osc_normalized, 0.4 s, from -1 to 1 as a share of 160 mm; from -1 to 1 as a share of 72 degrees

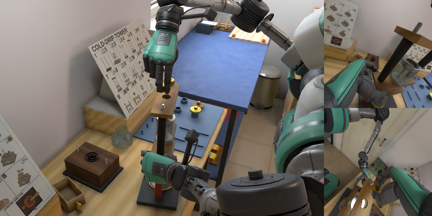R 426 87 1197, 0 0 -100, -18 98 0, 17, tips 16 30 124, 23 63 125, 7 61 125, -10 42 56, -22 42 51. L 420 118 983, 21 -82 -53, -97 -25 1, 35, tips 14 -11 124, 16 -77 125, 6 -45 62, -10 -43 56, -22 -42 51. Base. Camera 186 704 1565, 31 -78 -55, -92 -40 4

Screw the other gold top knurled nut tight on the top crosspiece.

[-0.026, 0.137, -0.077, 0.000, 0.001, 0.043, 0.95, 0.000, 0.000, 0.000, 0.000, 0.000, 0.000, 0.000, 0.000, 0.000, 0.000, 0.000, 0.000, 0.000, 0.000, 0.000, 0.001, 0.002, 0.001, 0.000, 0.000, 0.000, 0.58, 0.000, 0.000, 0.000, 0.000, 0.000, 0.000, 0.000, 0.000, 0.000, 0.000, 0.000, 0.000, 0.000, 0.000, 0.000, 0.000, 0.000, 0.000]
